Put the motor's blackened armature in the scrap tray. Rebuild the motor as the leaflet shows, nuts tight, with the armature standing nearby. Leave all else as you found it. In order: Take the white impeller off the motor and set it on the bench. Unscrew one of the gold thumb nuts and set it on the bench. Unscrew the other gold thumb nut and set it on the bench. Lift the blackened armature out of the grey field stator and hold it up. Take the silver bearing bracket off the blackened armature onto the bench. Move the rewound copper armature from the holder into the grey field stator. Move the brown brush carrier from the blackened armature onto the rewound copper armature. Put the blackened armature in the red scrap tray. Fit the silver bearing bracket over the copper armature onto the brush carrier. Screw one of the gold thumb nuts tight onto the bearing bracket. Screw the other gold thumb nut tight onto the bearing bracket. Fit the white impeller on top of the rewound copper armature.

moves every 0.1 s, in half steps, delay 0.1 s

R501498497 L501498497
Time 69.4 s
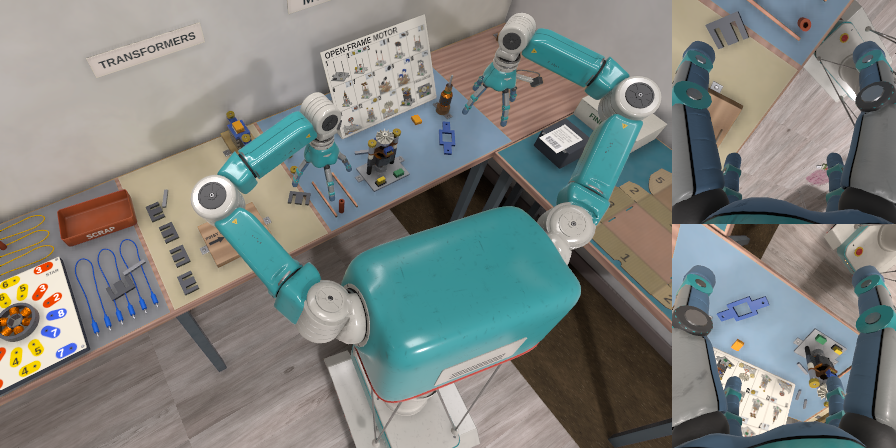C557 R607712484501600500406501465126t500427623i572500623m500572623r428500623e663671441 L494727433500600500594500534126t500573623i573500623m500427623r427500623e441692387

B501500505
B503500518
R497496499 B506500536
R496496500 L497496499 B509501552
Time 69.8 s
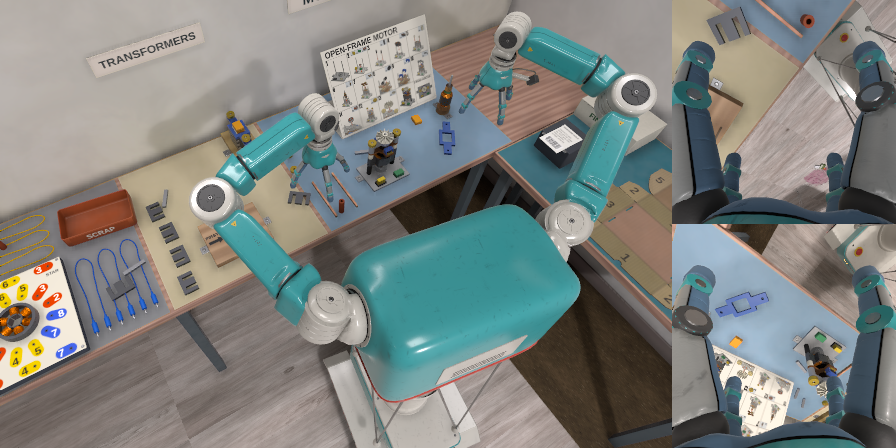C557 R603712486501600500407501463126t500427623i572500623m500572623r428500623e661671443 L492727432500600500593500537126t500573623i573500623m500427623r427500623e441692385

L496498500 B511503561
B512505563
B512507557
B510509543
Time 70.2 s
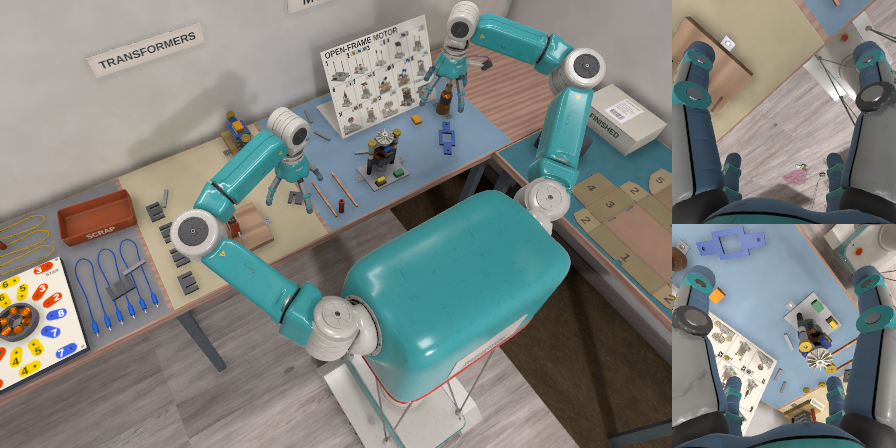C557 R573712496501600500417501445126t500427623i572500623m500572623r428500623e641671464 L476726421500600500584500555126t500573623i573500623m500427623r427500623e435692366

B508511527
B505513514
R507496495 L504496499 B505514500
B514514487
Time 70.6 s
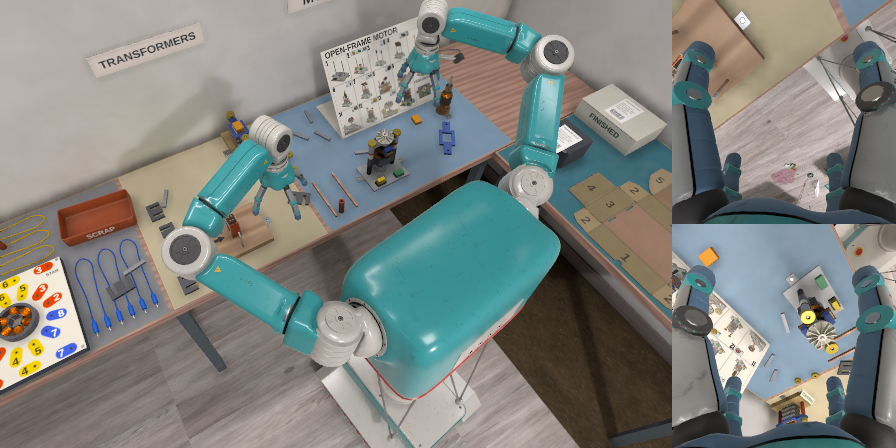C557 R560712499501600500421501438126t500427623i572500623m500572623r428500623e627671476 L469727417500600500579500561126t500573623i573500623m500427623r427500623e433692356

B530514472
B544512450
R497504510 L496502510 B551510434
L505496502 B551508428
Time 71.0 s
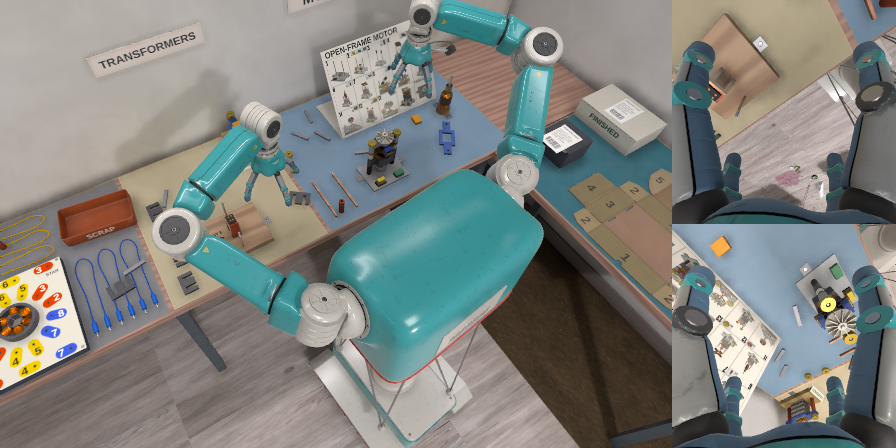C557 R556713510501600500419501441126t500427623i572500623m500572623r428500623e622671483 L462727431500600500581500559126t500573623i573500623m500427623r427500623e426692367

B546506434
B534504446
B519503462
hold
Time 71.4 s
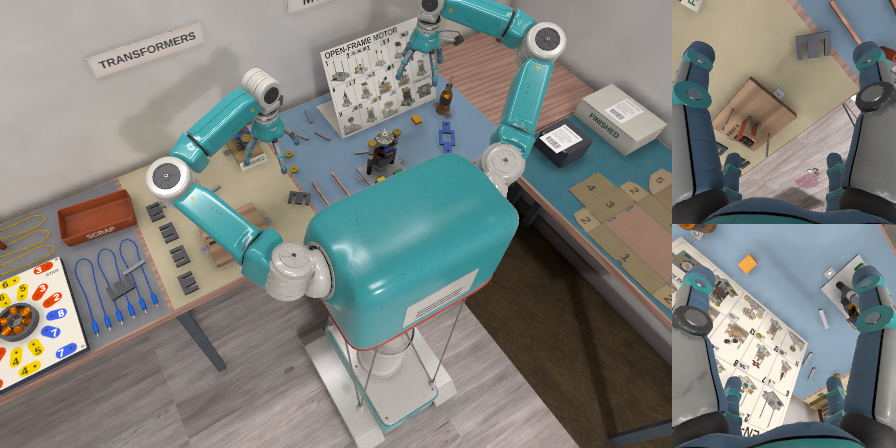C557 R565713522501600499412501452126t500427623i572500623m500572623r428500623e626671487 L461727456500600500588500548126t500573623i573500623m500427623r427500623e416692399

R503492492 L503494490
hold
R497500503
R500500500
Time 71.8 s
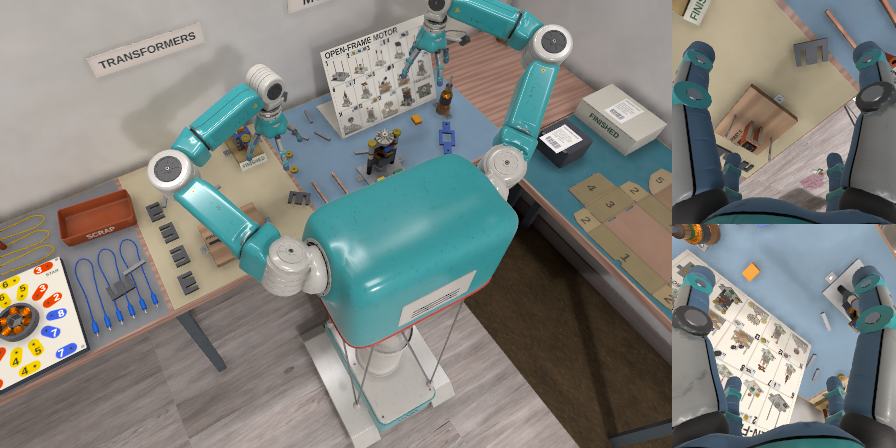C557 R567712521501600500411501454126t500427623i572500623m500572623r428500623e629671486 L462727457500600500589500546126t500573623i573500623m500427623r427500623e416692404

hold
hold
hold
hold
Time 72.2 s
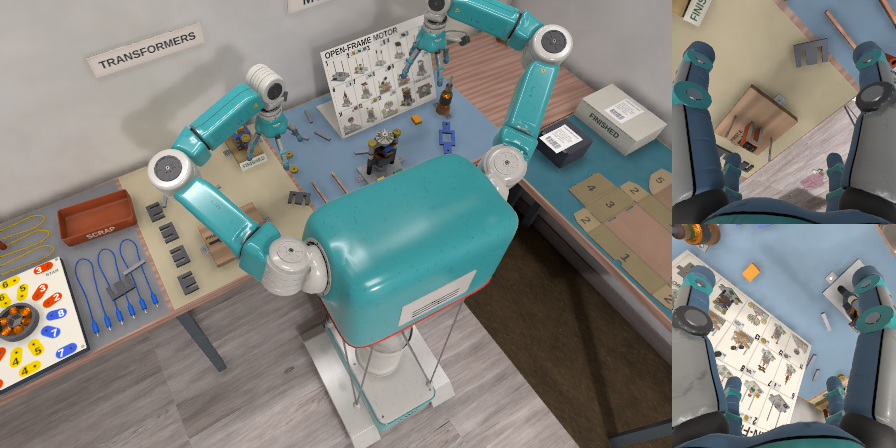C557 R567712521501600500411501454126t500427623i572500623m500572623r428500623e628671486 L462727457500600500589500546126t500573623i573500623m500427623r427500623e416692404

R492498486500492500500t500502500i498500500m500498500r502500500 L507498497505496491500t500497500i497500500m500503500r503500500e494496491 B500500500
R482500471500482500500t500511500i489500500m500489500r511500500 L516498498510488483500t500489500i489500500m500511500r511500500e486500482
R463504446500466500500t500512500i488500500m500488500r512500500 L529500497518478465500t500488500i488500500m500512500r512500500
R448508424501452502500t500510499i489500499m500489499r511500499 L545504499524470447500t500490500i489500500m500511500r511500500
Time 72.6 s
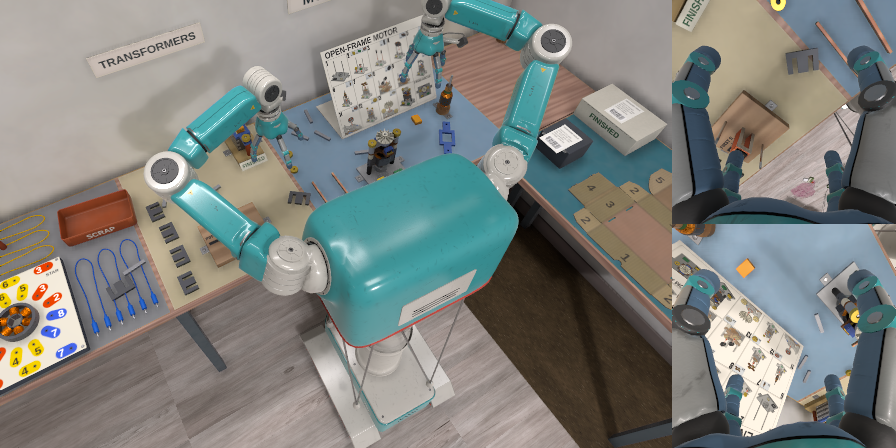C557 R565713517501600500416501446118t500434624i566500624m500566624r434500624e628671486 L465727457509599505586490551118t500566624i566500624m500434624r434500624e414692402

R434510406501440502500t500507499i490500499m500490499r510500499 L555506497527462433500t500493500i489500500m500511500r511500500
R429512397500434500500t500506500i489500500m500489500r511500500 L562506499525460423500t500494500i489500500m500511500r511500500
R429524399500434500500t500505500i488500500m500488500r512500500 L566508499522462416500t500495500i489500500m500511500r511500500
R436538409498442501500t500506500i488500500m500488500r512500500 L565508500517466413500t500495500i490500500m500510500r510500500
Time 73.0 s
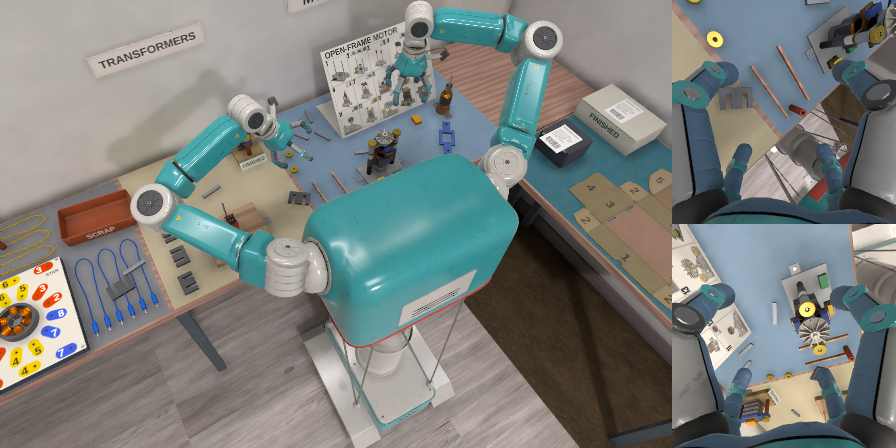C557 R550716497501600501448501415096t500444623i553500623m500553623r447500623e622670488 L478728458551580531551443564095t500556624i553500623m500447623r447500624e406704391

R453558431498454501500t500507500i488500500m500488500r512500500 L567508501514472410500t500493500i496500500m500504500r504500500
R471570454500470500500t500508500i494500500m500494500r506500500e469518515 L567508501511478409500t500492500i496500500m500504500r504500500
R486560475501484502500t500509500i495500500m500495500r505500500 L565510500507484415500t500500499i495500500m500505500r505500500
R494540490t500509500i496500500m500496500r504500500 L556508501504490425500t500489499i477500496m500523496r523500496
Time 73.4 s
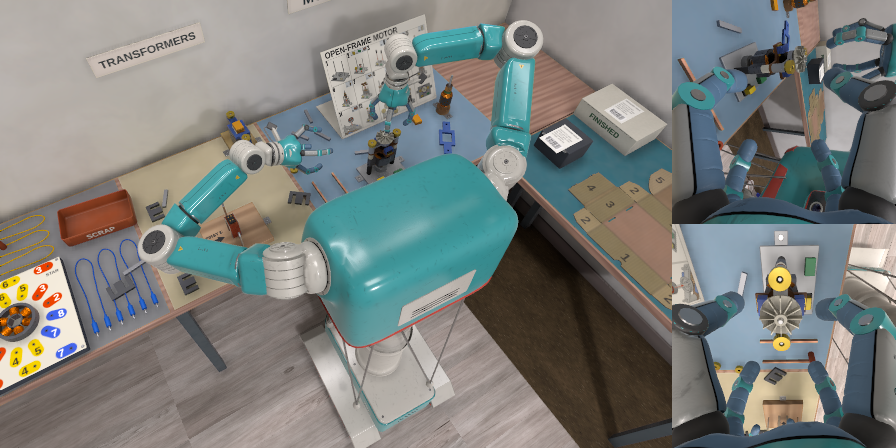C557 R541730484500600500477500403074t500454623i541500623m500541623r459500623e612674492 L494730459583525550486423562080t500548623i545500623m500455623r455500623e406736378

R499518496t500506500i499500500m500499500r501500500 L541504501504494447500t500497500i499500500m500501500r501500500
Rt500508499i485500497m500485497r515500497 L526502500504496466500t500494500i497500499m500503499r503500499
Rt500503500i498500500m500498500r502500500 L513500499502500484500t500502500i511500501m500489501r489500501
Rt500509499i488500498m500488498r512500498 Lt500501500
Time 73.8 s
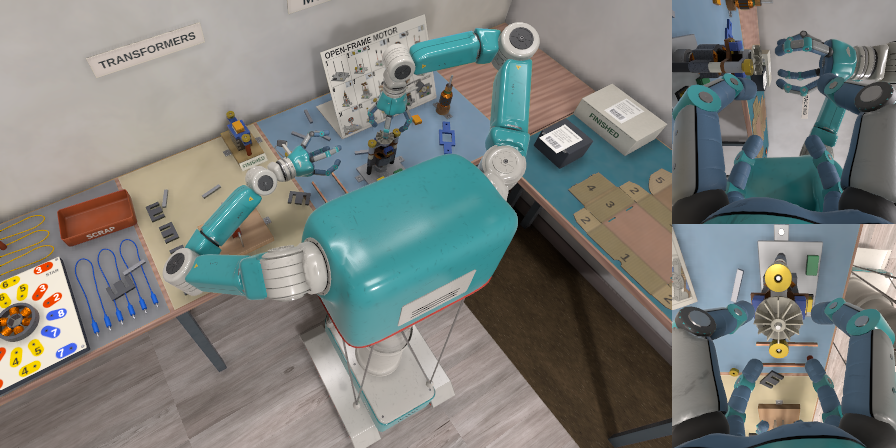C557 R540733484500600500477500403059t500461623i534500622m500534622r466500622e612675492 L500730459585500553463429560068t500543623i538500623m500462623r462500623e412750376

Rt500500501i505500501m500505501r495500501
hold
hold
R502498499
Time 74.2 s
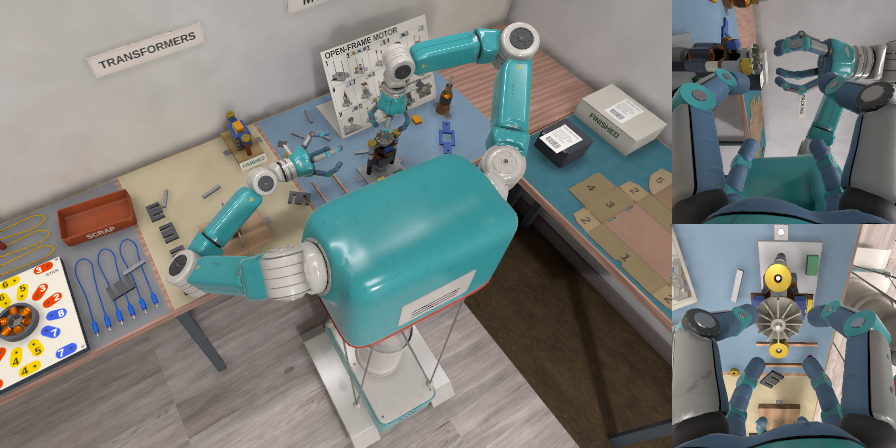C557 R540733484500600500477500403059t500463623i535500623m500535623r465500623e612675492 L500730459585500552463429560075t500544623i544500623m500456623r456500623e414751375

R502496499 L501496497
hold
R501496497
hold
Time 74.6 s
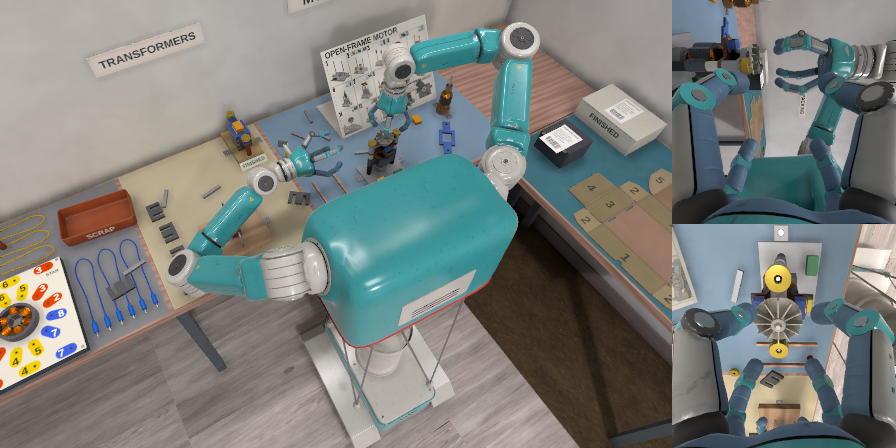C557 R541733484500600500477500403061t500462624i537500623m500537623r463500623e612675492 L501730459585500552463429560075t500544623i545500623m500455623r455500623e413751375

hold
R496508501t500505499i496500500m500496500r504500500 L501496497
R493520505499500498500i493500499m500493499r507500499
R493530505t500517495i477500493m500477493r523500493
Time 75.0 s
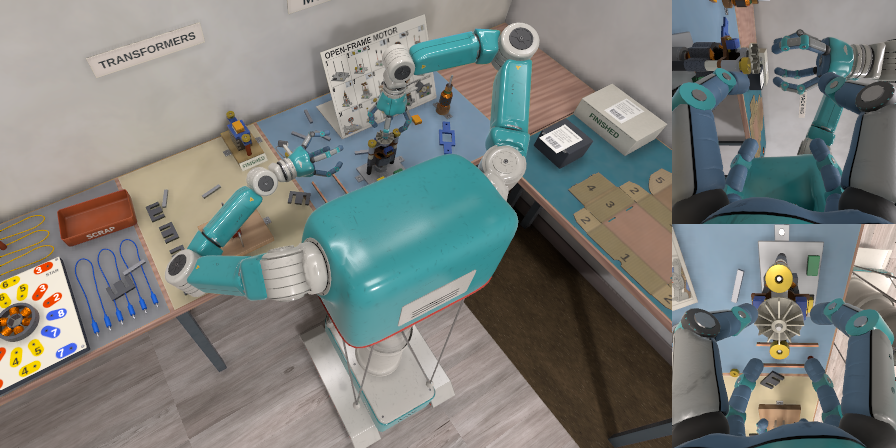C557 R540734484500600500477500403058t500465623i536500623m500536623r464500623e612675492 L501729459585500552463429560075t500544623i545500623m500455623r455500623e413751375

R496532501t500504499i495500499m500495499r505500499
R499530498t500514496i481500494m500481494r519500494
R501524497t500493502i510500503m500509503r491500503
R502512499t500493502i509500503m500509503r491500503
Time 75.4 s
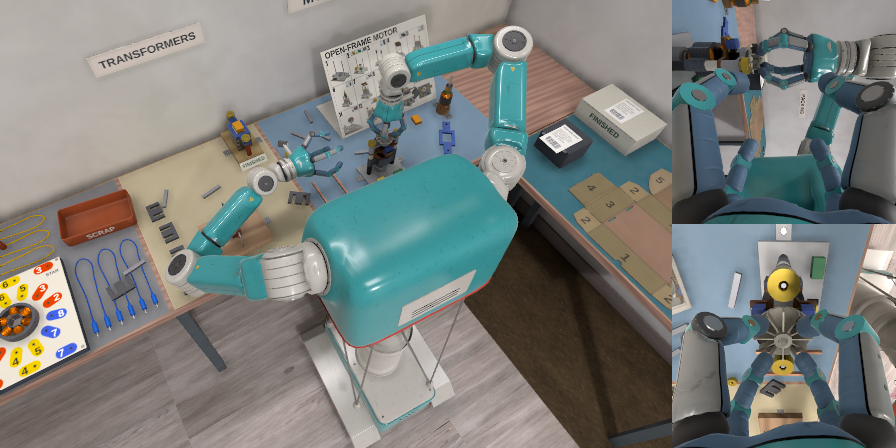C557 R539741485501600500477500403030t500477620i520500619m500520619r480500619e610678494 L501729459585500552463429560075t500544623i545500623m500455623r455500623e413751375

R502506499i513500504m500515505r485500505
Rm500515505r487500504
Rm500516505r492500502
Rt500503501i496500500m500506505r504500500
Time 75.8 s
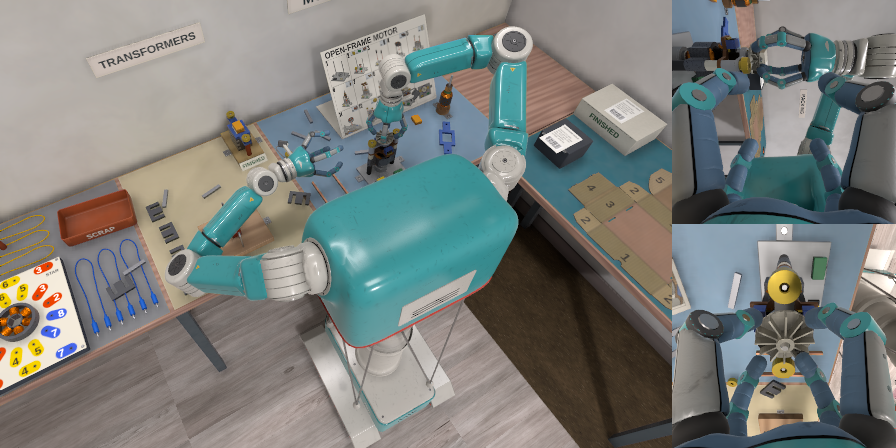C557 R539741485500600500477500403042t500468623i532500623m500523620r467500624e610679494 L501729459585500552463429560075t500544623i545500623m500455623r455500623e413751375

Rt500504501i495500500m500503504
Rt500504500i495500500m500502503r507500499
Rt500506500i495500500m500501503r506500500
Rt500506500i495500500m500501503r506500500
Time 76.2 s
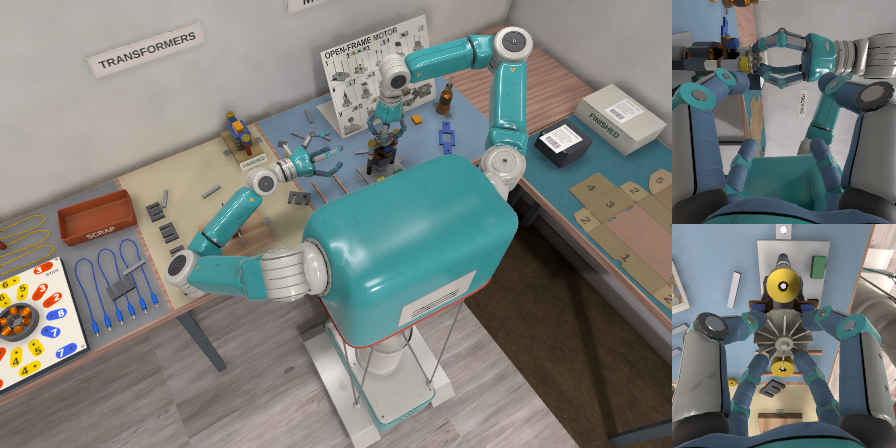C557 R539741485500600499477500403036t500471623i528500623m500521620r471500623e610679494 L501729459585500552463429560075t500544623i545500623m500455623r455500623e413751375

Rt500505500i494500500m500501503r505500500
Rt500506500i494500500m500501503r506500500
Rt500507499i494500499r507500499
Rt500507499i493500499m500500502r507500499
Rt500508499i493500499r508500499
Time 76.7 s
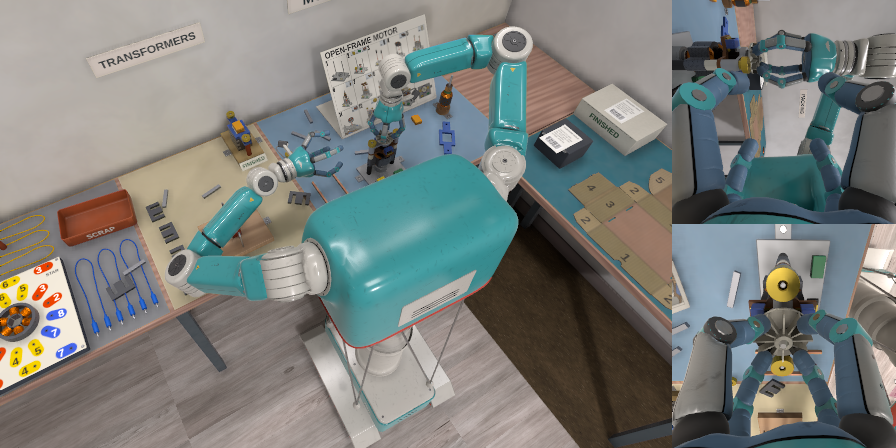C557 R539741484500600499477499403030t500477625i522500624m500521621r477500625e610679494 L501729459585500552463429560075t500544623i545500623m500455623r455500623e413751375

Rt500508499m500499502
Rt500509498i493500499r508500499
Rt500510498i492500499m500504502r509500499
Rt500511498i491500499r510500498
Ri490500498r511500498
Rt500512498i489500498r512500498
Rt500513497i488500498
Rt500514497r513500497
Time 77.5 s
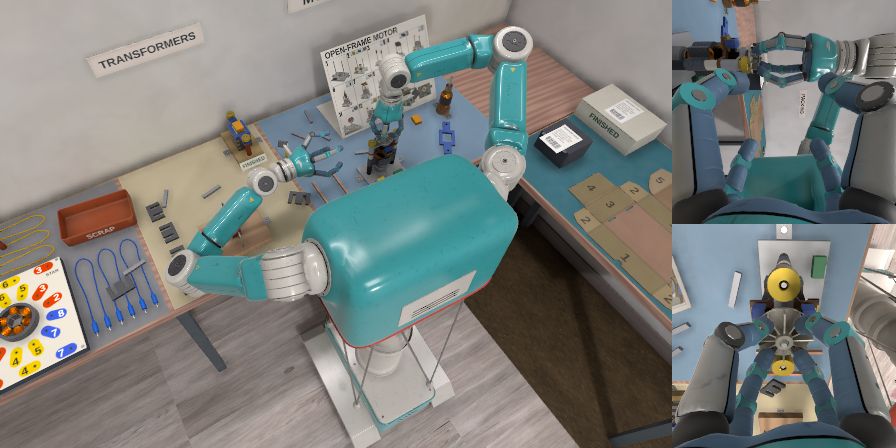C557 R539741485500600500477500403028t500480627i521500626m500521622r479500626e610679494 L501729459585500552463429560075t500544623i545500623m500455623r455500623e413751375

Rt500516496i486500497r514500497
Rt500517496i485500496r515500496
Rt500517495i484500496r516500496
Rr517500495
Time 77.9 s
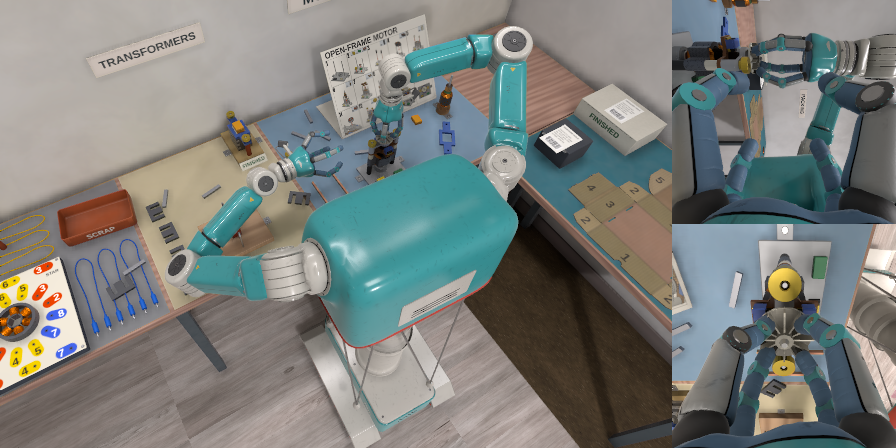C557 R539741485500600500477500403030t500481629i521500627m500524623r480500628e610678494 L501729459585500552463429560075t500544623i545500623m500455623r455500623e413751375

Ri483500495
Rt500519493i482500493m500496499r518500493
Rt500527487i471500485m500485494r529500485
Rt500534481i462500476m500476488r538500476
Rt500536478i459500472m500476486r541500472
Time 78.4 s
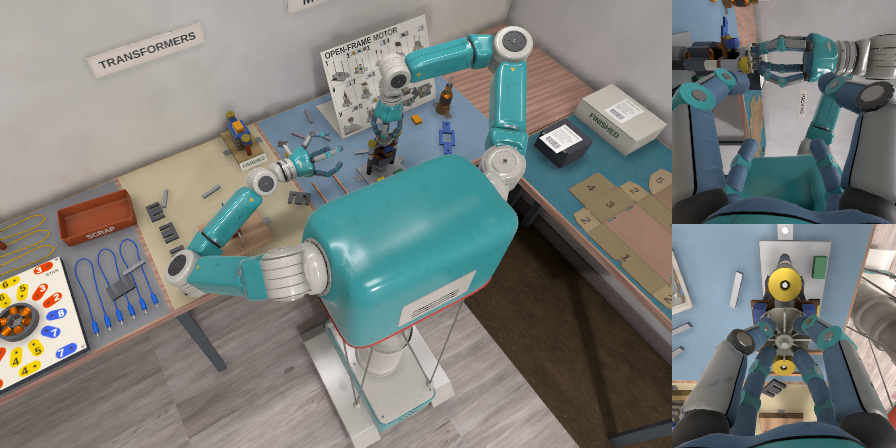C557 R539741485500600501477501403024t500482629i519500628m500519622r481500628e610678494 L501729459585500552463429560075t500544623i545500623m500455623r455500623e413751375

Ri460500473m500477487
Rt500535479i461500474
hold
hold
R502504499
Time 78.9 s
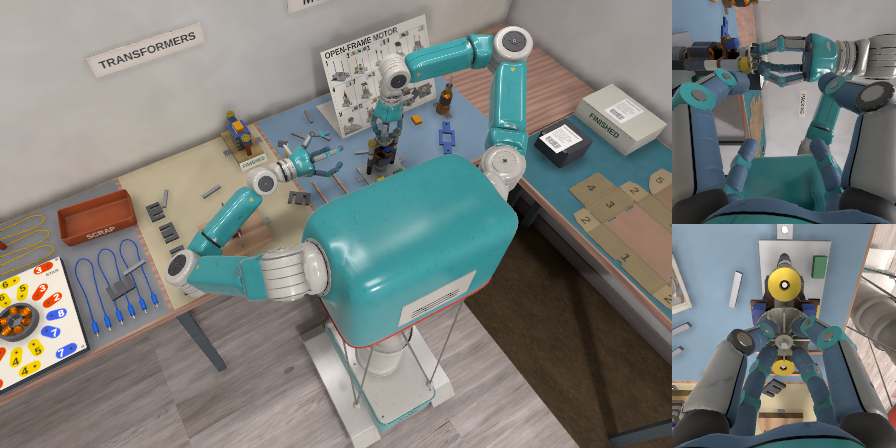C557 R539741485500600500477500403022t500483628i518500627m500519621r482500627e610679494 L501729459585500552463429560075t500544623i545500623m500455623r455500623e413751375

R502498499
R502492499498502501500
R502486499 L502498499
R501486497
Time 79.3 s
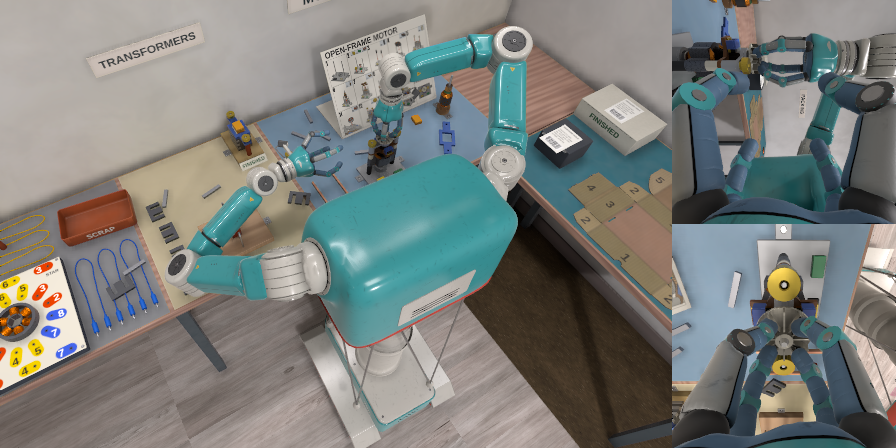C557 R539741485500600499476499403022t500483628i518500627m500519622r482500627e610679494 L501729459585500552463429560075t500544623i545500623m500455623r455500623e413751375

hold
hold
hold
R501484497
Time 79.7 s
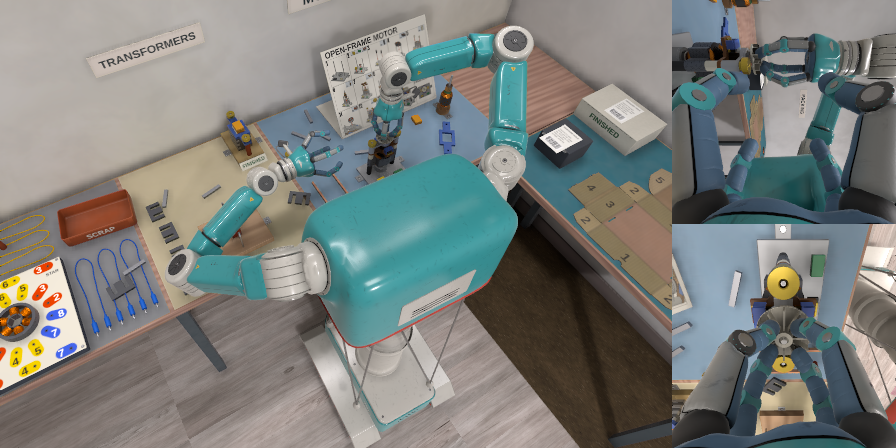C557 R539740485500600499476499403019t500485628i517500627m500518622r483500627e610678494 L501729459585500552463429560075t500544623i545500623m500455623r455500623e413751376

R501474497
R501470497
R501466497
hold
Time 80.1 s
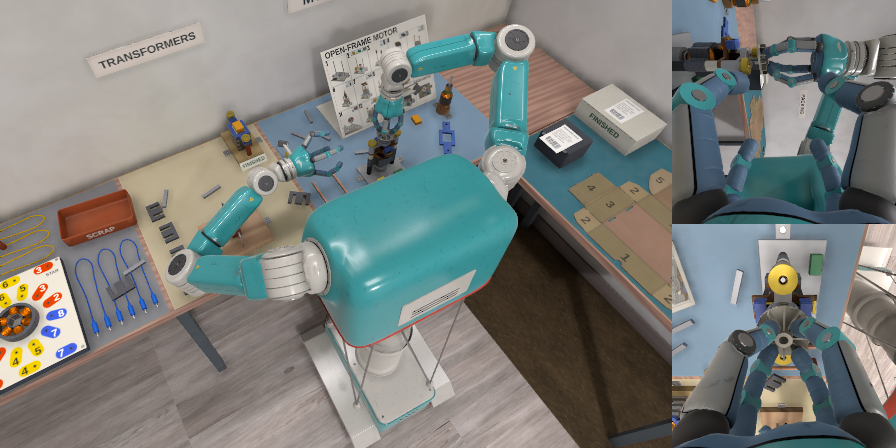C557 R539736485500600499476499403019t500485628i517500627m500518622r483500627e611677493 L501729459585500552463429560075t500544623i545500623m500455623r455500623e413751376

hold
R502500499
hold
R502496499
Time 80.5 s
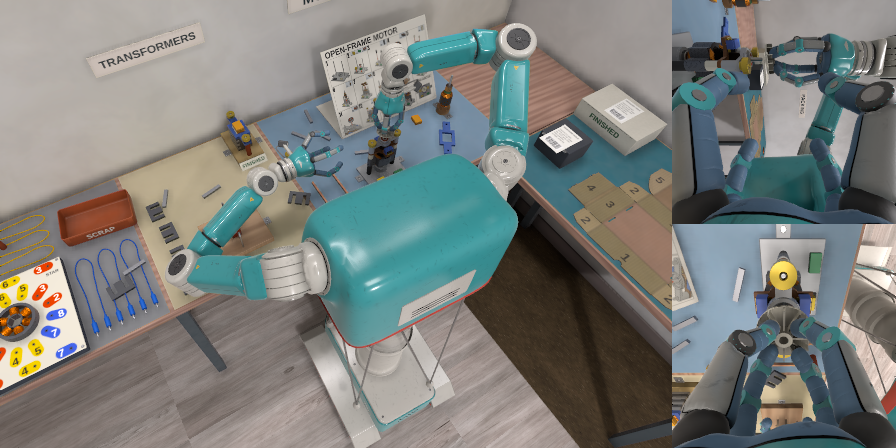C557 R539734485500600499476499403019t500485628i517500627m500518622r483500627e611676493 L501730459585500552463429560075t500544623i545500623m500455623r455500623e413751376

R504490505502498499500
R509486516502496499500
R520488539500492500500
R532496565500488500500
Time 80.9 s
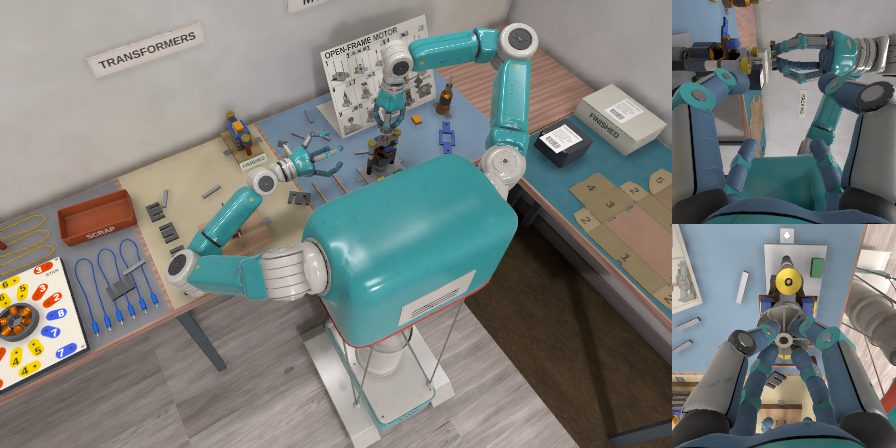C557 R540732487500600500478500402019t500485628i517500627m500518622r483500627e612675493 L501730459585500552463429560075t500544623i545500623m500455623r455500623e413751376

R545502590500484500500
R550502603500482500500e539514495
R550512603503480501500
R546530594503480501500
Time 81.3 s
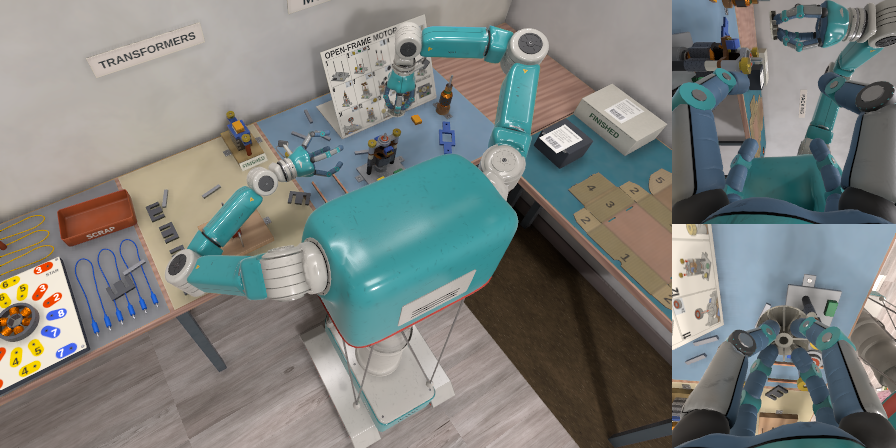C557 R550733507500600499490499401019t500485628i517500627m500518622r483500627e619679492 L501729459585500552463429560075t500544623i545500623m500455623r455500623e413751375

R534564568502478499500
R520594539502478499500
R509612516502482499500
R501614504500486500500
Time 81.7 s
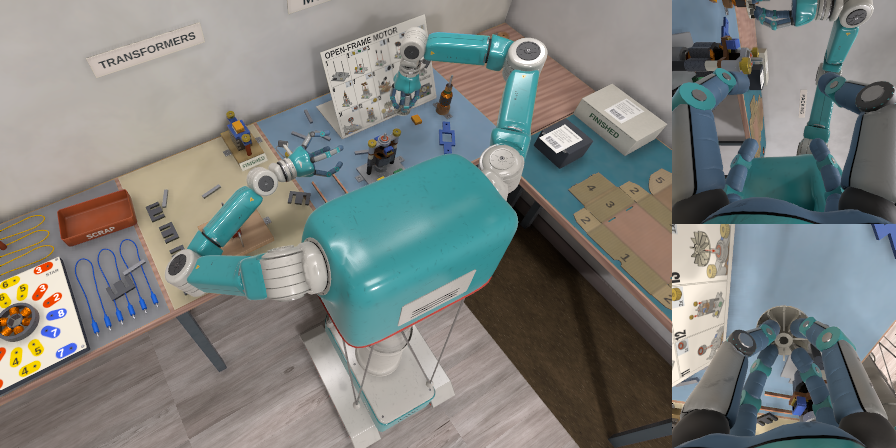C557 R556749520501600500505500400019t500485628i517500627m500518622r483500627e623686494 L501730459585500552463429560075t500544623i545500623m500455623r455500623e413751375

R500608500500492500500
R500592500e488534509
R501564497e491522506
R501538497
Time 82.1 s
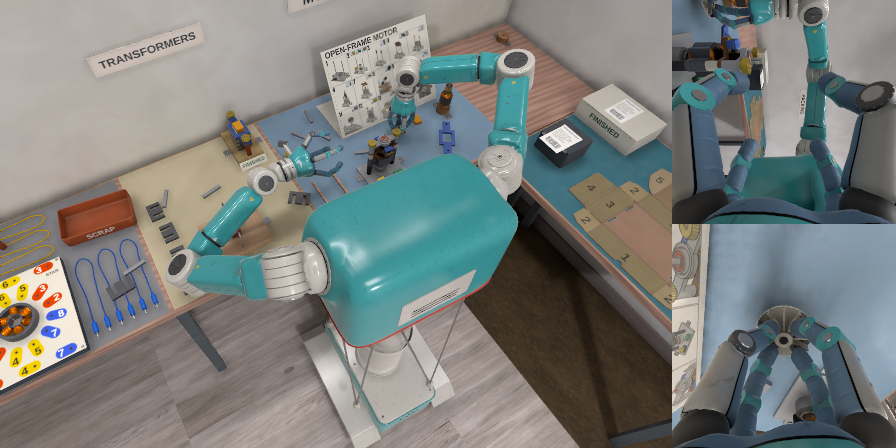C557 R556771520501600500510499401019t500485628i517500627m500518622r483500627e621696496 L501730459585500552463429560075t500544623i545500623m500455623r455500623e413751375

R501516497
hold
hold
hold
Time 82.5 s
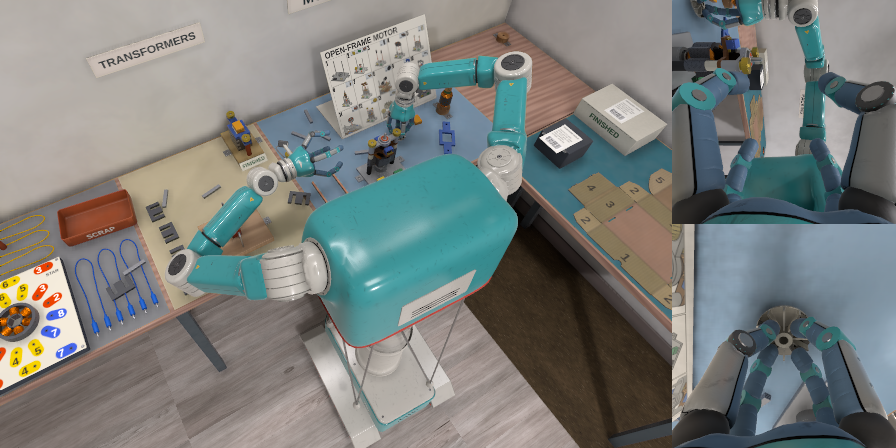C557 R556775520501600500510500401019t500485628i517500627m500518622r483500627e620698497 L501729459585500552463429560075t500544623i545500623m500455623r455500623e413751376

hold
R500498500
hold
R499500498
